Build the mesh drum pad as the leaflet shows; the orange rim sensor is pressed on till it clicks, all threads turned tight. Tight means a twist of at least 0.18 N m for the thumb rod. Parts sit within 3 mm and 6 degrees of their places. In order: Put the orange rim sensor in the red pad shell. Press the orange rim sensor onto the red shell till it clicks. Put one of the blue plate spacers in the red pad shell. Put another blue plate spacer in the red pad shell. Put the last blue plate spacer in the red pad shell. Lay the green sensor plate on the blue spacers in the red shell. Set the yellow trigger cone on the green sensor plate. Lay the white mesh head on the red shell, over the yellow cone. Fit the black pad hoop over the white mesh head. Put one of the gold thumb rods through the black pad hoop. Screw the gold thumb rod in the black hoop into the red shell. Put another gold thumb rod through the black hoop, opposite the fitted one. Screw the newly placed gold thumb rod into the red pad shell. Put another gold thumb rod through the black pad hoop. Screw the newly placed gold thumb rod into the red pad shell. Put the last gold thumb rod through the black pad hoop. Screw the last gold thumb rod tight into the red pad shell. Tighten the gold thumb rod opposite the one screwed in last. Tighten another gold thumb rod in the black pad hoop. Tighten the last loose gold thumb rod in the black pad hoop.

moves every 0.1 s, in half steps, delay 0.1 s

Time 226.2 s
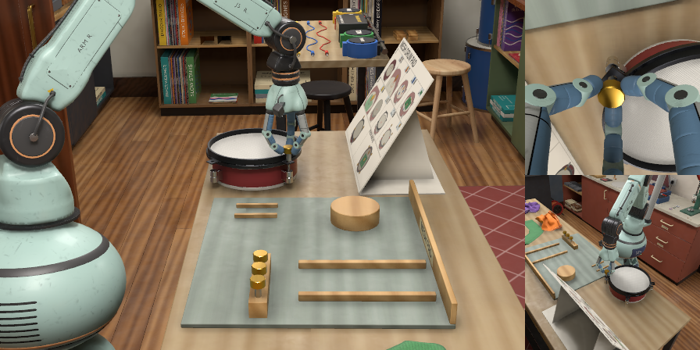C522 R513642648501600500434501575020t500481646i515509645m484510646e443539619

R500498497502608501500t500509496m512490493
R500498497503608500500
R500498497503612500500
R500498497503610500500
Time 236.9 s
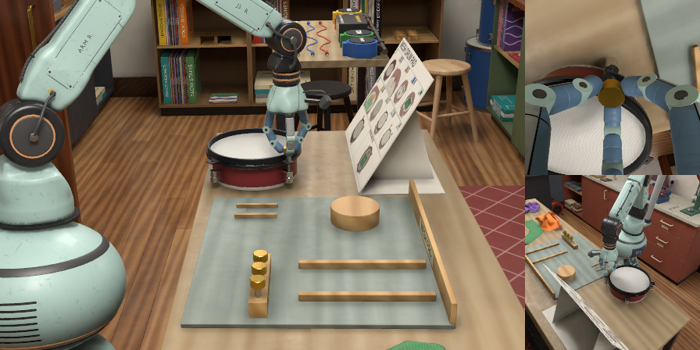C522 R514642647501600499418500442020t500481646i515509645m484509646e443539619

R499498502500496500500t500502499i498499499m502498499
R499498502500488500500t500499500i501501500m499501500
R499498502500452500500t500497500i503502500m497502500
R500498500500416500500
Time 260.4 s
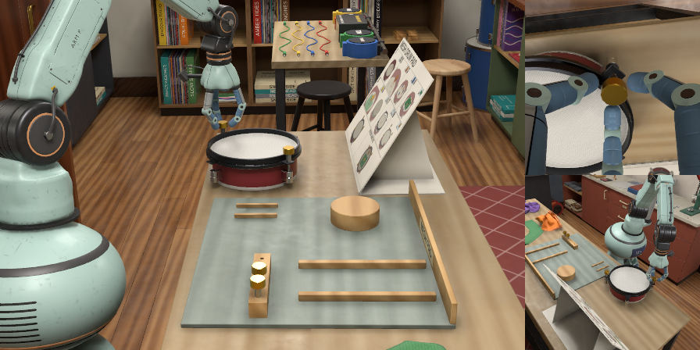C522 R474641693499600503553498585031t500476646i521512647m479512647e424537634

R500500500501390496500
R500500500502388497500
R500500500500390497500
R500500500500392497500
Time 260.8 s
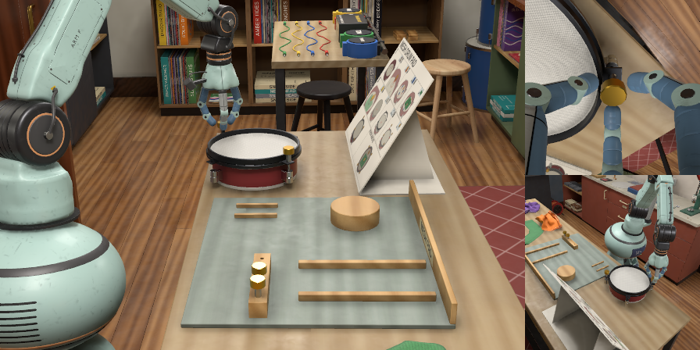C522 R474641693499600503473497596031t500476646i521512647m479512647e425537634

R499500502501392496500
R500500500501390496500
R500500500500390497500
R500500500500390497500
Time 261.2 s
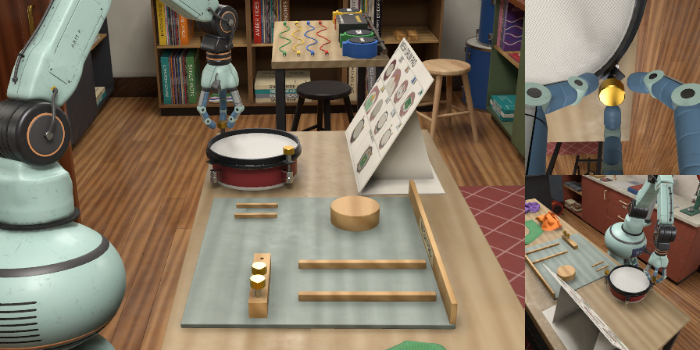C522 R474641693499600502411498546031t500476646i521512647m479512647e424537634

R500500500501390496500
R500500500502392497500
R500500500501392498500
R500500500500426497500
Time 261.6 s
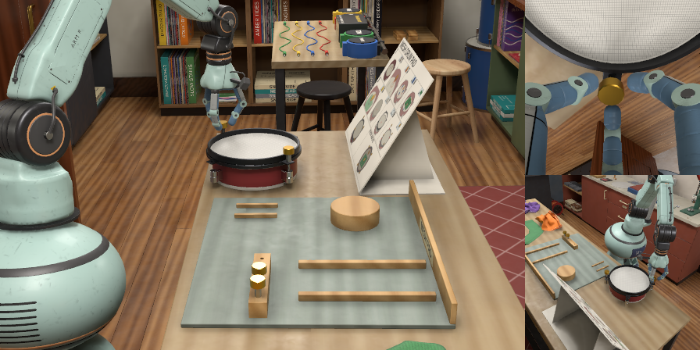C522 R474641693499600503406500466031t500476646i521512647m479512647e425537634

R500500500500470497500
R500500500500494500500
hold
hold
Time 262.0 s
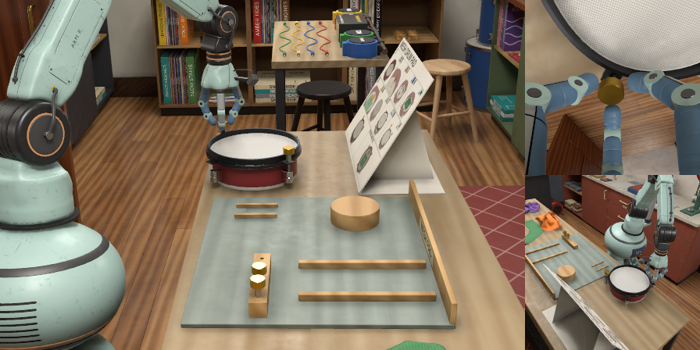C522 R474641693499600502417501445031t500476646i521512647m479512647e425537635

R500502500498502499500
R500506500497500498500
hold
hold
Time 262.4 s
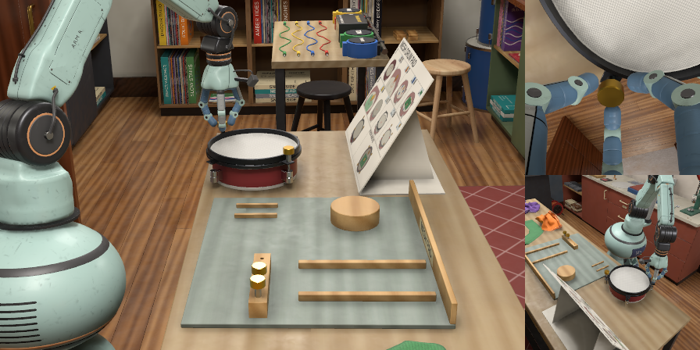C522 R474642693500600501417501445031t500476646i521512647m479512647e425538635

hold
R500502500500504500500t500505500i495497500m504498500
R500504500500514500500
R500504500500550500500t500505500m504498500
R500502500502588501500t500501499i498498499m502499499
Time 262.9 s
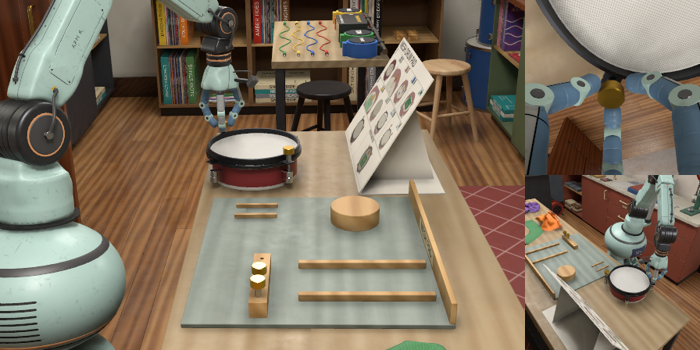C522 R474642693500600501414501449026t500480647i518511647m482511647e425538635

R500500500502606501500t500505498i494496497m506496497
R500500500502612501500t500509496i489494494m511492494
R500500500500610503500t500511495i486493492m514490492
R500498500500612503500
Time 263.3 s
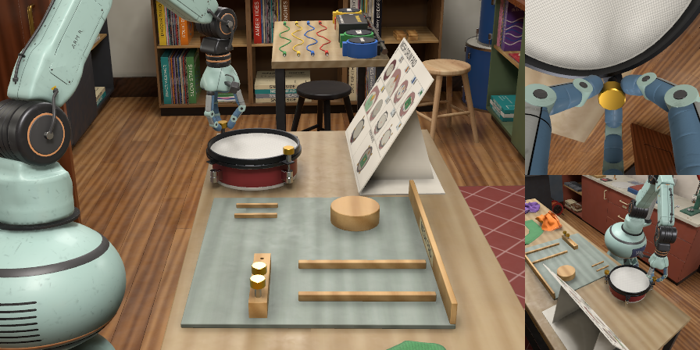C522 R474642693501600501402500518021t500482646i516508646m484511646e425538635

R500498500500608503500
R500498500502610501500m512490493
R501498498502612501500i488494494
R501498498500610503500
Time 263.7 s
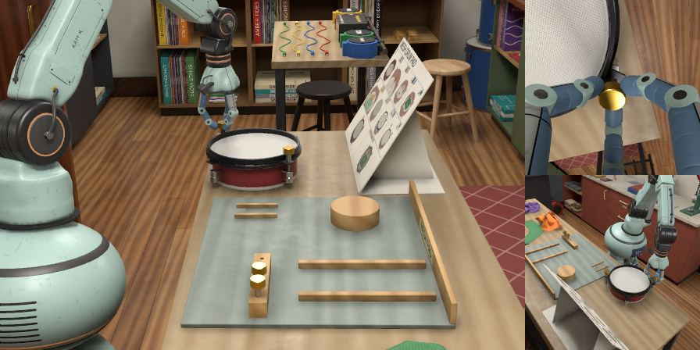C522 R474642693500600501447499585020t500482646i515508645m484511646e425538635

R503498500500610503500
R501498498500610503500
R501498498502612501500
R501498498502608501500i487494493m511489493
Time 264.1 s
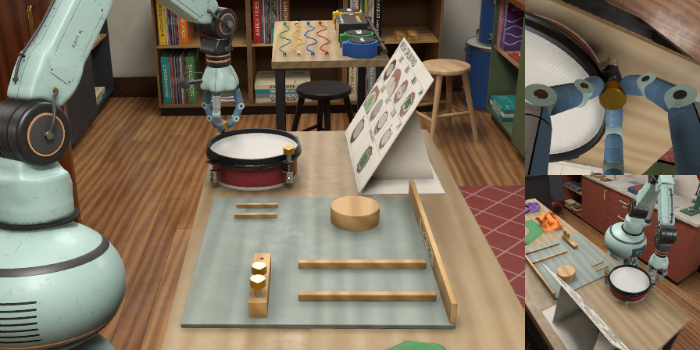C522 R474642693500600501527499596020t500482645i516508646m484511646e425538635

R501498498500612503500
R502498497500612503500
R502498497502610501500
R501498496502610501500
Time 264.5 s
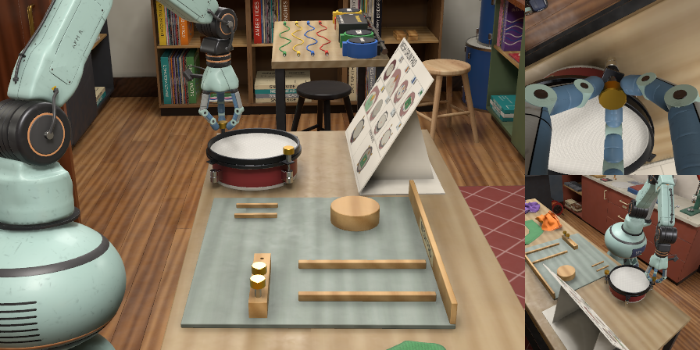C522 R474642694500600501589499546020t500482646i516508646m485510646e425538635

R500498497500610503500i486495493m510489493
R500498497500610503500
R500498497500610503500
R500498497502612501500
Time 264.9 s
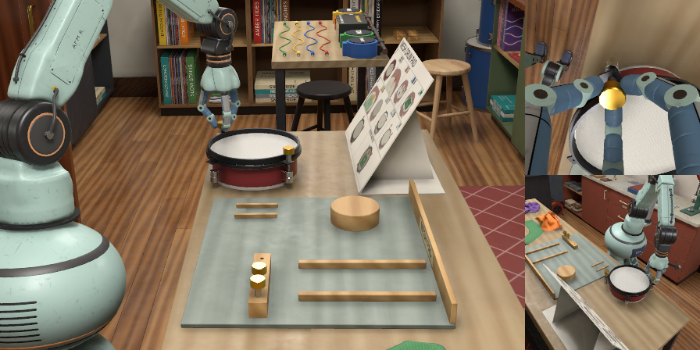C522 R474642694500600501595500467020t500482646i516508646m485510646e425538635

R500498497500610500500
R500496497500610503500
R500498497500610503500
R500498497500612503500
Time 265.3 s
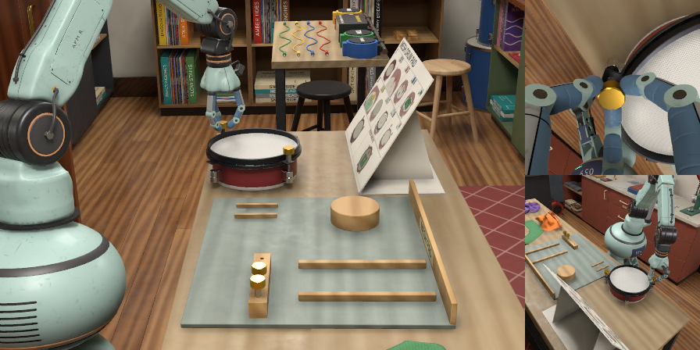C522 R474642694500600501540501409020t500481646i515508646m484509646e425538635

R498496499502608501500i487497493
R498496499500602500500
R498496499500564500500
R498496499500524500500
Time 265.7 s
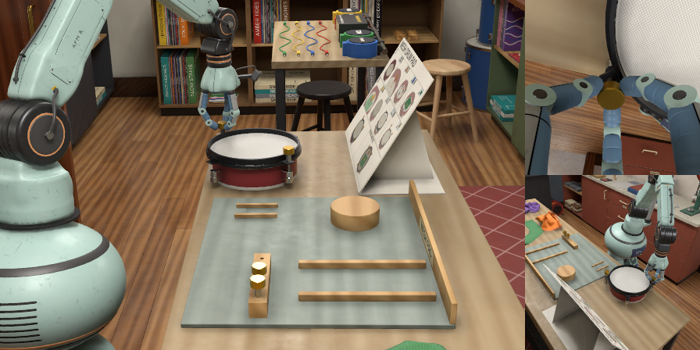C522 R474642693501600501462501407020t500481646i514508645m483509646e425538635

hold
Ri488495494
Rt500508497i491497496m509493495
R498496499500498500500t500503499i497499499m503498499
R498498499500488500500t500499500i501501500m499501500
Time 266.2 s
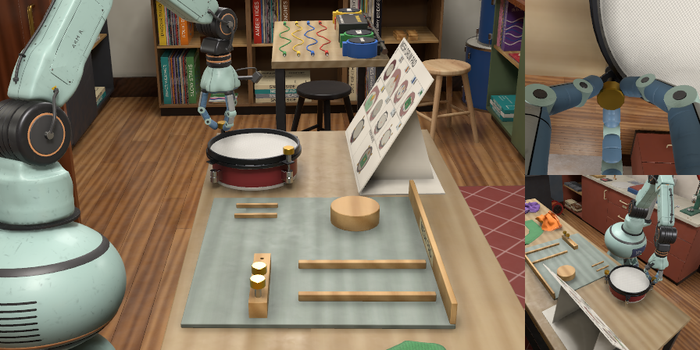C522 R474642693501600501453501412020t500481646i514508645m483509646e425538635

R500498500500450500500t500497500i503502500m497502500
R499498502498410499500
R500500500498394499500
R498500499498390499500
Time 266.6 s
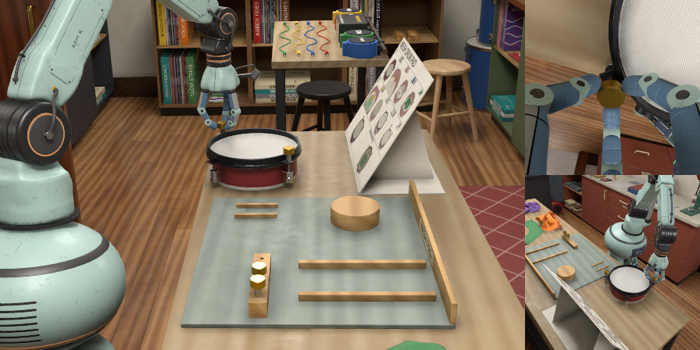C522 R474642693501600501486501401026t500478646i517510646m481510646e425538635

R500500500500392497500t500499500i502501500
R500500500501390498500
R500500500498388499500
R500500500498390499500t500499500i502501501m500501501
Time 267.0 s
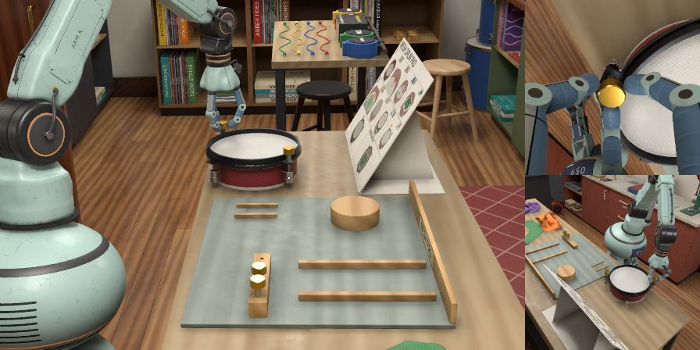C522 R474642693501600501564501423028t500477646i518511646m480511646e425538635

R500500500498388499500m499501501
R500500500498388499500
R500500500500390497500
R500500500501390498500i501500500
